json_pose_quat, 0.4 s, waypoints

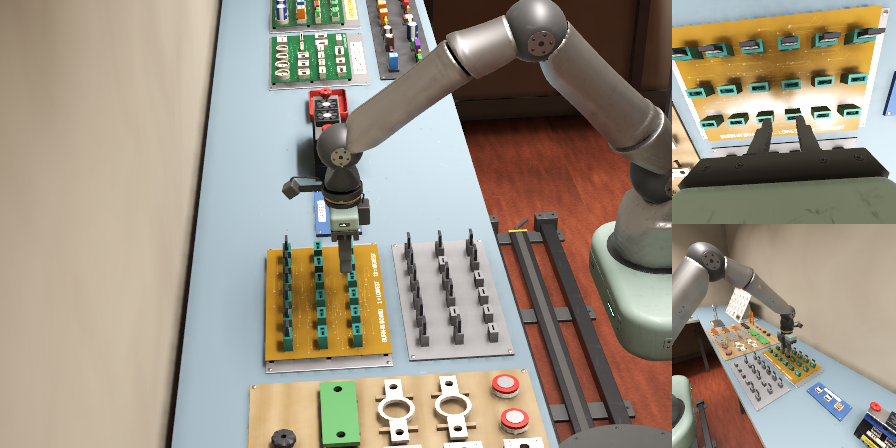R 596 34 888, 0 -1 -100, 1 -100 1, 34. Base. Camera 632 1659 1984, -1 -85 -53, -100 4 -4
{"arm": {"position": [0.596, 0.034, 0.888], "rotation": [0.003, 1.000, 0.003, 0.000], "gripper": 0.034}, "base": [0.000, 0.000, 0.000]}

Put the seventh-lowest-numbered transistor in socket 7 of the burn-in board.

{"arm": {"position": [0.496, 0.148, 0.885], "rotation": [0.002, 1.000, 0.004, -0.002]}}
